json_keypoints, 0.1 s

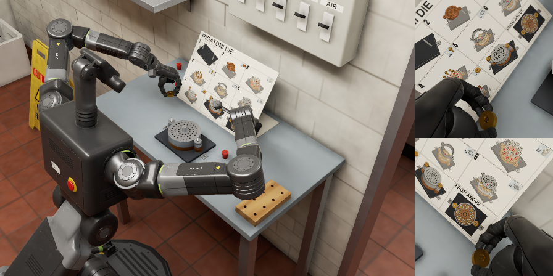R 543 -188 84, -5 19 -98, 97 26 0, 22, tips 16 26 124, 24 63 125, 6 64 125, -10 42 56, -22 42 51. L 511 175 102, 1 0 -100, -92 39 0, 22, tips 15 -26 124, 24 -63 126, 6 -63 125, -10 -42 56, -22 -41 51. Base. Camera -430 -1054 1245, 51 54 -67, 73 -68 0
{"right": {"points": [548.7, -210.7, 202.2, 522.3, -193.7, 84.5, 563.0, -182.7, 84.4], "thumb": [15.6, 26.5, 124.2], "index": [24.2, 63.0, 125.1], "middle": [6.0, 64.1, 125.3], "ring": [-10.0, 42.1, 56.3], "little": [-21.9, 41.9, 50.9]}, "left": {"points": [510.2, 175.2, 222.4, 491.6, 183.5, 102.3, 530.1, 167.4, 102.5], "thumb": [15.1, -26.0, 123.9], "index": [24.2, -62.6, 125.7], "middle": [6.2, -62.8, 125.4], "ring": [-10.4, -42.1, 56.4], "little": [-21.9, -41.4, 51.0]}, "base": [0.0, 0.0, 0.000]}

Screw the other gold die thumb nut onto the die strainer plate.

{"right": {"points": [522.0, -179.8, 208.1, 499.7, -164.3, 90.4, 524.6, -152.9, 90.3], "thumb": [16.2, 43.0, 120.0], "index": [22.7, 54.9, 122.5], "middle": [5.5, 54.7, 122.2], "ring": [-10.4, 41.5, 56.9], "little": [-21.5, 41.9, 50.7]}, "left": {"points": [477.2, 132.7, 232.4, 465.4, 138.6, 112.4, 490.2, 127.2, 112.5], "thumb": [16.9, -43.4, 119.1], "index": [22.6, -53.6, 123.0], "middle": [5.9, -54.7, 122.4], "ring": [-10.6, -42.3, 56.3], "little": [-21.1, -40.6, 51.5]}, "base": [-0.2, 0.0, 0.000]}
